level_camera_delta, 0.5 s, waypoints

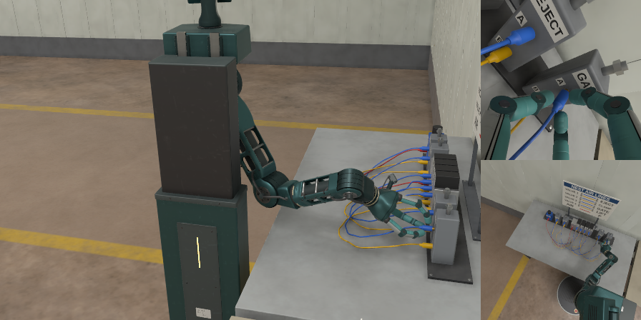R 463 767 1256, 85 46 -25, -3 -45 -89, 23, tips 0 -19 152, 17 10 152, -18 10 152. Base. Camera 874, -1 40 91, 100 4 0

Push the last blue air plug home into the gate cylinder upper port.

R493506502498500495486t500508500i494496500m507496500 B500500500
